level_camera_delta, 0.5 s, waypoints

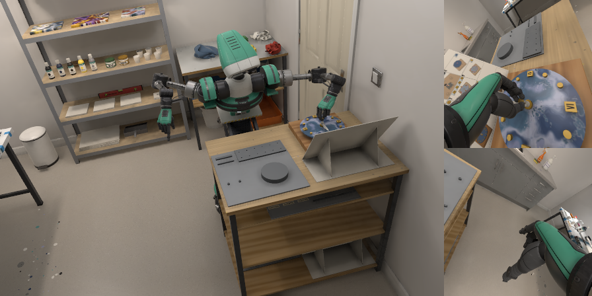R -413 1068 1646, -1 100 0, -14 0 -99, 70, tips 15 -12 123, 16 102 125, 6 44 74, -10 40 66, -22 39 60. L 437 1126 1739, -1 100 1, 75 0 67, 3, tips 15 -36 124, 24 -54 125, 6 -55 125, -10 -43 56, -22 -42 51. Base. Camera 1246, -7 59 81, 99 12 0

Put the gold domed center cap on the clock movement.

R500500499500500500499t500500500i500503499m500500500r500500500l500500500 L502510502500500501497t500488496i499505499m499507497r500501500l501501501 B500500500
